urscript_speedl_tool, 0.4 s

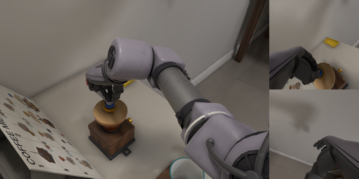R 562 285 1010, 0 100 0, -52 0 85, 96, tips 15 -12 123, 26 105 124, 5 106 125, -16 106 122, -40 102 103. L -54 487 469, -1 100 0, 56 0 -83, 16, tips 16 -32 124, 22 -61 125, 5 -64 125, -12 -42 56, -27 -39 52. Base. Camera 1455, 1 70 71, 100 -2 0

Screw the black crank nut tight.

speedl(in_tool([0.000, 0.000, 0.000, 0.00, 0.00, 0.00]), a=5) # right
rq_move(0) # right
set_thumb([0.000, 0.000, 0.000]) # right
set_index([0.000, 0.000, 0.000]) # right
set_middle([0.000, 0.000, 0.000]) # right
set_ring([0.000, 0.000, 0.000]) # right
set_little([0.000, 0.000, 0.000]) # right
speedl(in_tool([0.000, 0.004, 0.000, 0.00, 0.00, 1.09]), a=5) # left
rq_move(254) # left
set_thumb([0.000, 0.000, 0.000]) # left
set_index([0.000, 0.000, 0.000]) # left
set_middle([0.000, 0.000, 0.000]) # left
set_ring([0.000, 0.000, 0.000]) # left
set_little([0.000, 0.000, 0.000]) # left
set_base([0.000, 0.000, 0.000])
